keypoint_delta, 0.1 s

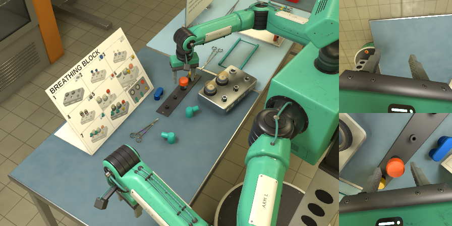R 58 1096 1172, 0 100 0, -97 0 -24, 65. L -115 976 521, 1 100 0, -69 1 72, 62. Base. Camera 1158, 0 75 67, 100 0 0

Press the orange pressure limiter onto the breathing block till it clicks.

R500508500500500500500500500 L500500500 B500500500
